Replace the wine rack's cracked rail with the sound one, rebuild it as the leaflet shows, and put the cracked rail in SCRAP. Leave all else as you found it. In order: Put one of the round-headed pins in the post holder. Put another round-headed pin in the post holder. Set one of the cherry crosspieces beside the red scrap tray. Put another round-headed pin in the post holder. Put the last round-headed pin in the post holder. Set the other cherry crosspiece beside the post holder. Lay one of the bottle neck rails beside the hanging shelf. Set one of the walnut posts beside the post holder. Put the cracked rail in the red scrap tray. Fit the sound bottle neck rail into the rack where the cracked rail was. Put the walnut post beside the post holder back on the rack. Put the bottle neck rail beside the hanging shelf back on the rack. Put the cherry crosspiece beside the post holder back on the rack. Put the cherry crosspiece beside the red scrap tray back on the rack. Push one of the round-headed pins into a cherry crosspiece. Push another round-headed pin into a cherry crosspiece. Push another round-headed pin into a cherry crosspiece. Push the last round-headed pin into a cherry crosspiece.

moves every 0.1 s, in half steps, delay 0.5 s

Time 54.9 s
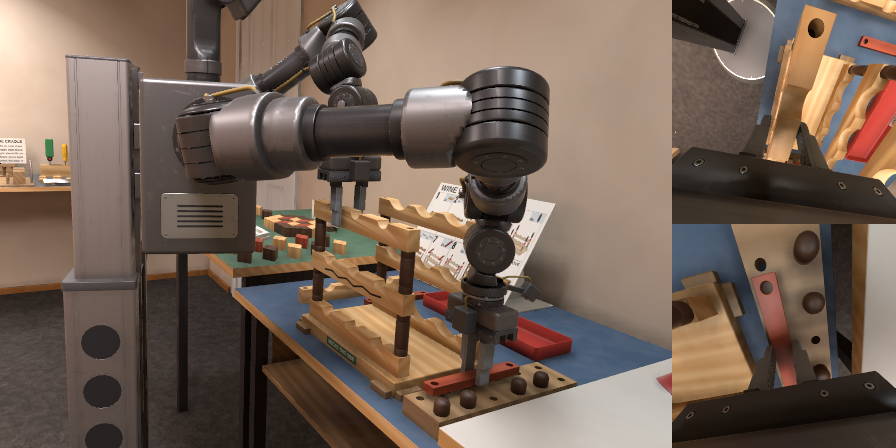C511 R560594452500600500550500413023e545494402 L507543502500600500587500550029e503447559

R500506500 L500490500
R500512500 L500478500
L500464500
R500504500501500498521 L497456505500502500500e476470513
L499450526500512500500e471466533
L500454553498524499500e473468558
L502474587498538499500e477478587
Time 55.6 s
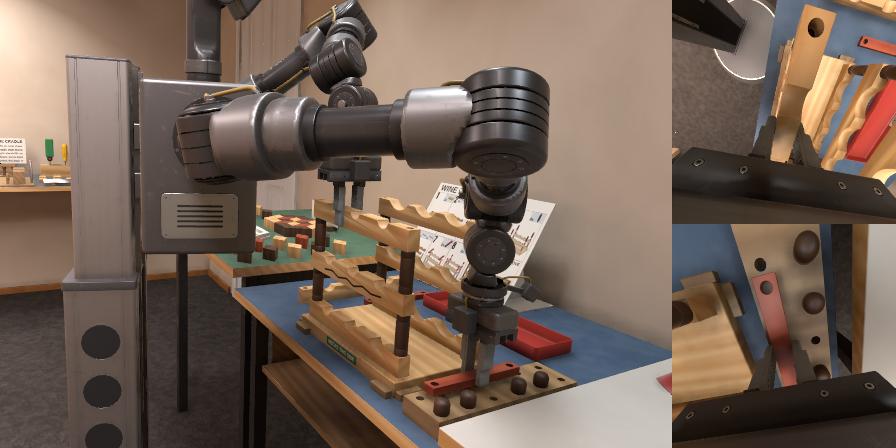C511 R560595452500600500550500413023e545494402 L507543502500600500587500550024e503447559

R501498503 L502492614500548500500e478488604
R501492503 L502504624500554500500e477498611
R499478502 L502508624500556500500e473504611
R497440501 L500510623502556501500e467510608
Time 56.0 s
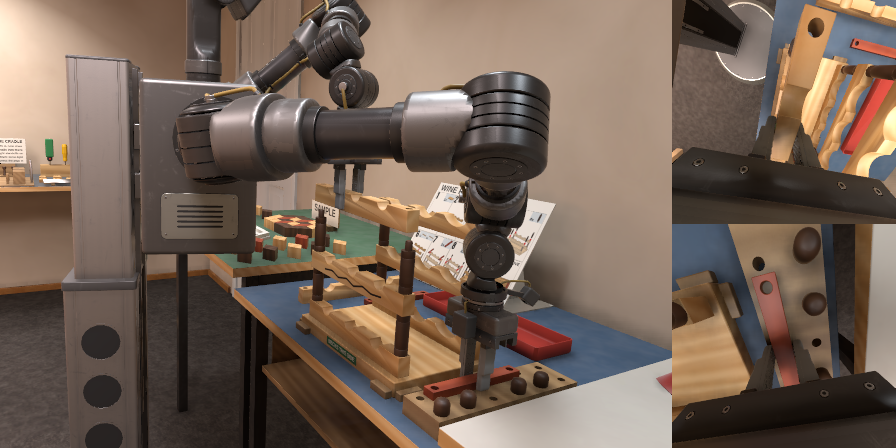C511 R560596452500600500550500413034e545495402 L506534504500600501589500546024e498441563

R497400501 L499510625502554501500e461514608
R496374503 L499510625501554498500e455518607
R492368507 L500516623501554498500e455526601
R478374523e475412511 L501536615502550501500e467540590
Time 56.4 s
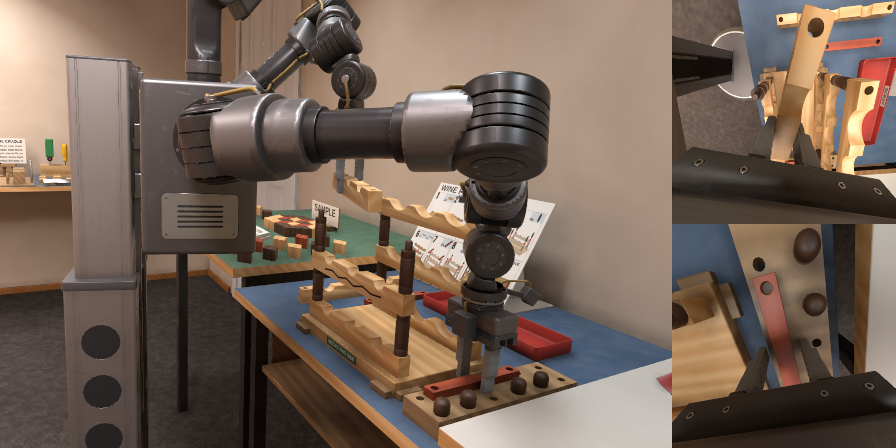C511 R560596452500600500550500413044e545495402 L507531525500600500599500514024e493438584

R463386542e477404531 L502558605502546501500e481552579
R442412563e486416549 L503582589500540500500e496566566
R424434582e496436565 L502598576501532498500e509574557
R415452593e503448579 L502606567501528498500e514582551
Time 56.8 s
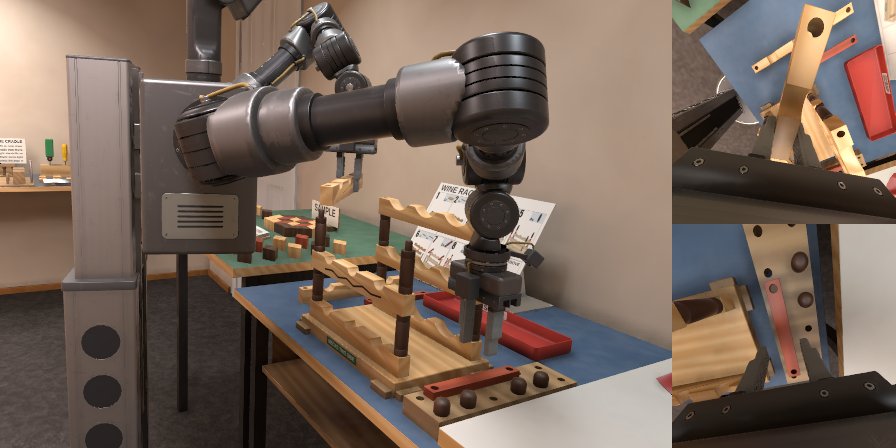C511 R559577452501600501550500413044e542483399 L507534552500600500596500473024e485441608

R412462594e502454587 L501606560500528500500e511584547
R410466595e497456596 L501608560500528500500e506588545
R410466595e493456600 L501608560501526498500
R411466597e487456604 L501608560501526498500e491606549
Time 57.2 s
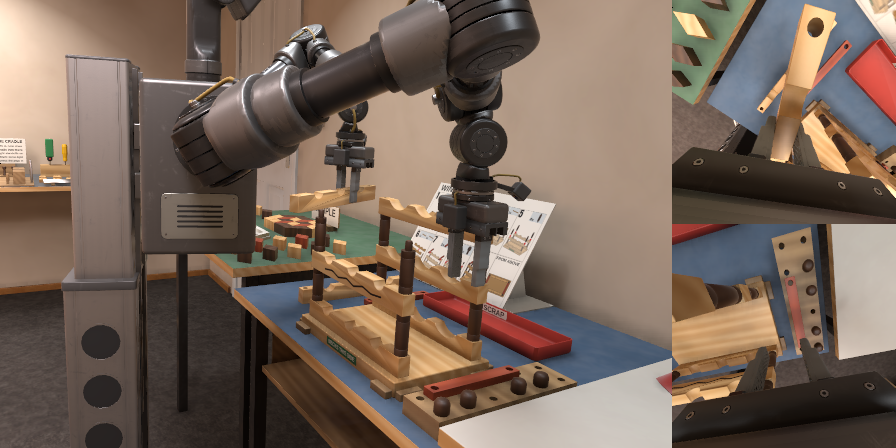C511 R552554460501600501550500413044e537464404 L508545574500600500581500442024e481452625

R411466597e480460605 L502608558500524500500e486606544
R409466597e470462607 L501610549500520500500e485602533
R409466597e462464606 L501602536501514498500e490592522
R409468597501500503500 L501568518501508498500
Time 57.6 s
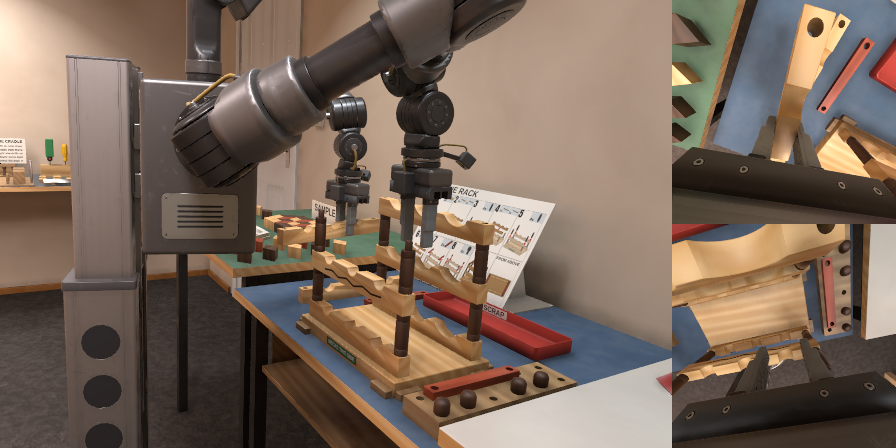C511 R534545480501600500550500413044e537454422 L508568588500600500567500426024e483470636

R410476593 L502532505
R427504576 L503510499
R445530556 L502504496
R473532529 L501502498
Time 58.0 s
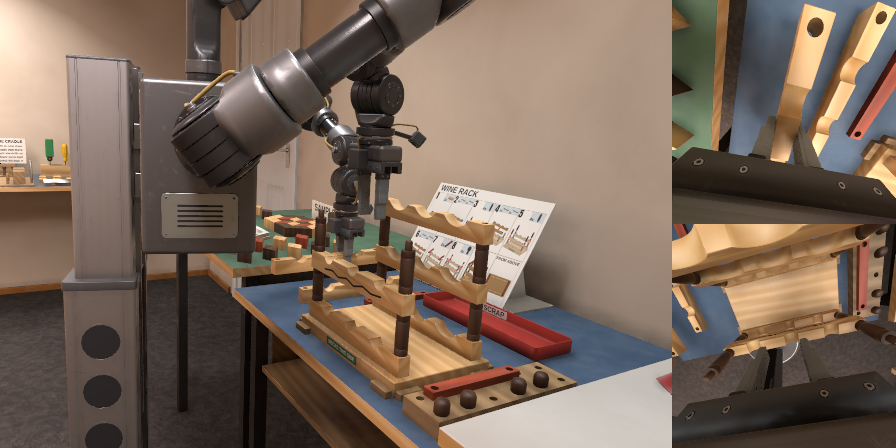C511 R515537501501600500550499413044e532445445 L508592600499600500552500415024e481491644

R491520509
R500510500
R499506497
hold
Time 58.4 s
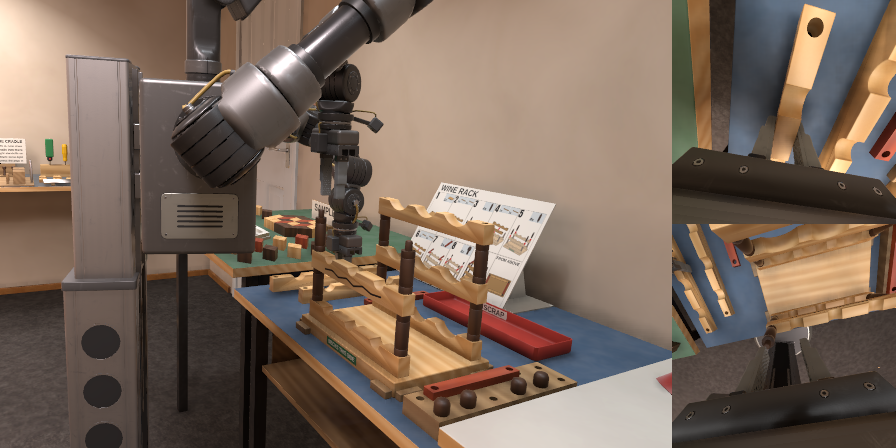C511 R497533520501600500550499413044e524441467 L508601602500600500549500413024e480500646

R500500500
hold
hold
hold
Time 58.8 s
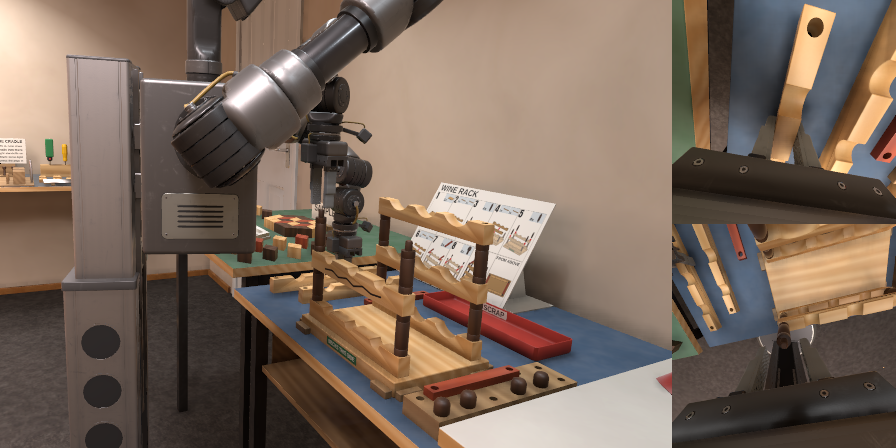C511 R494538524500600500550500413044e524444474 L508602602500600500549500413024e480500645

hold
R500518500
R500540500
R500556500e511530529
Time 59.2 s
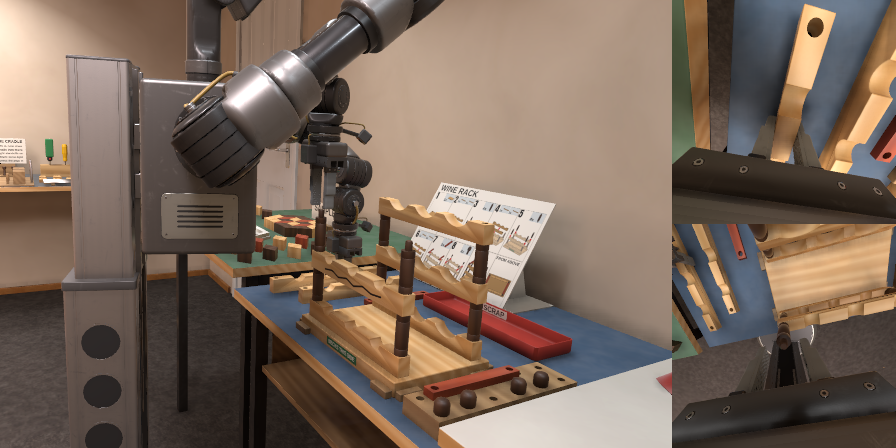C511 R494539524500600500550500413044e524444474 L508602602500600500549500413024e480500645

R502564501
R500562500
R498552499
R498530499
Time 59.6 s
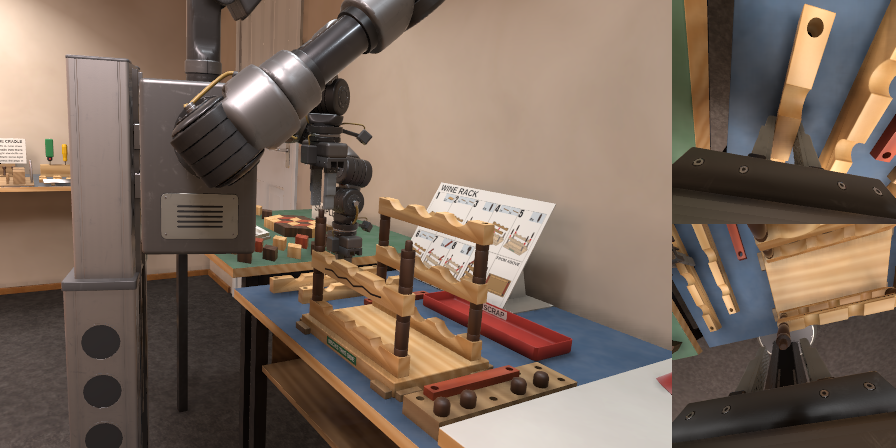C511 R494540524500600500550500413044e524445474 L508602602500600500549500413024e480500645

hold
hold
R501498498500500500460
R501500498500500500460
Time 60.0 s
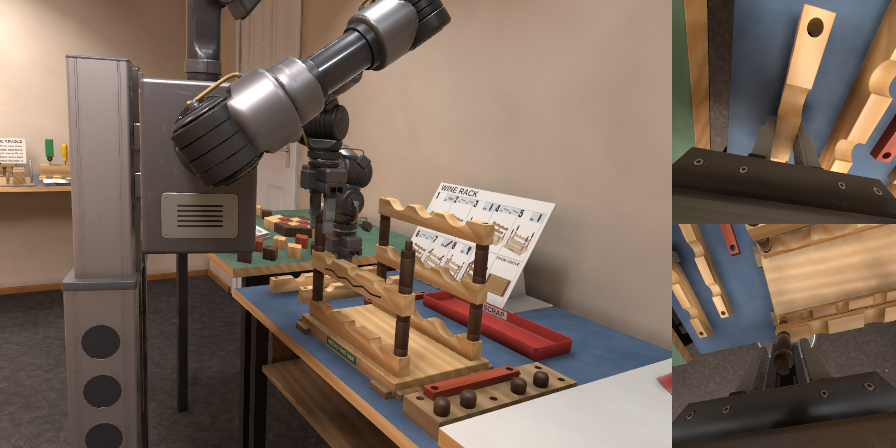C511 R494553524500600500550500413044e527453481 L508602602500600500549500413024e480500645

R500500500500500500460
R500500500500500500468
hold
hold
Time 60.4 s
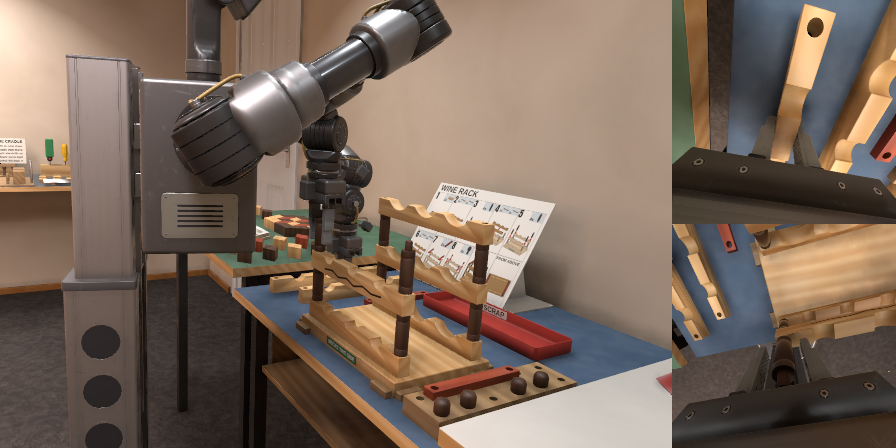C511 R494557524500600500550500413044e528456483 L508602602500600500549500413024e480500645

hold
hold
R498486499 L501504498
R498470499 L501510498
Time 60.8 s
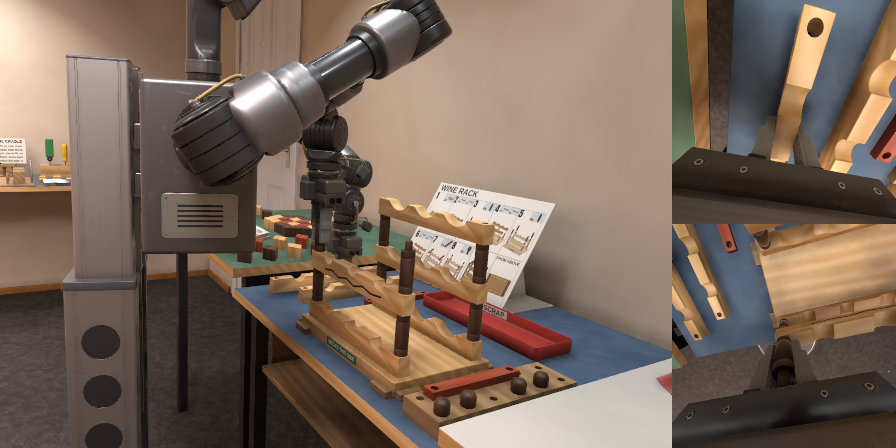C511 R494557524500600500550500413022e528456483 L508602602500600500549500413024e480500645

R500456500 L501510498
R500446500 L500504500500500500520
R501442498
R504444495e482460467
R516454481
R534468461
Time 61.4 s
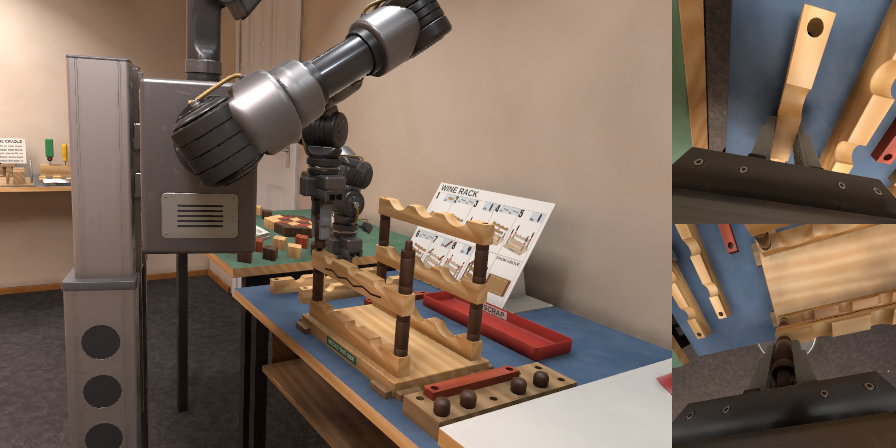C511 R494554524500600500550500413022e528454481 L508603602500600500549500413024e481501645

R556494436 L501490498
R574514417 L501480498
R581526407 L501468498
R579528407e536526400 L500458496500498500500
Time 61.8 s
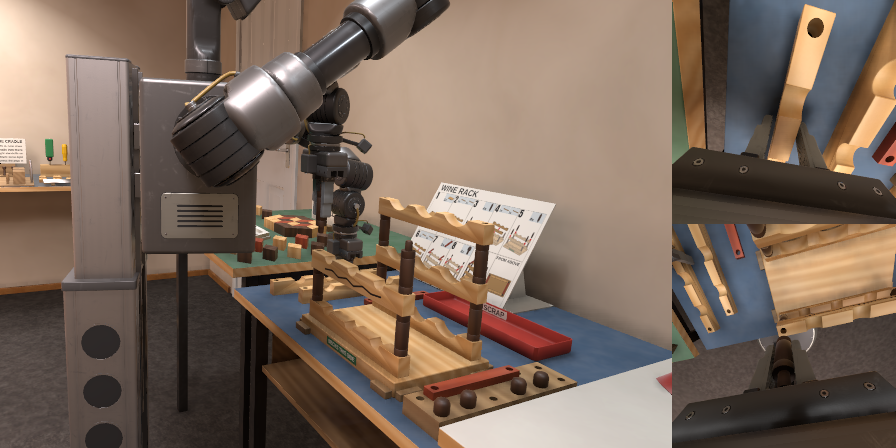C511 R494542524500600500550500413022e525446475 L508603602500600500549500413041e481501645

R578528408e528526396 L496444489500482500500
R577528410 L497434479500464500500
R581528407 L497436472500452500500
R581528407 L498446466499446502500
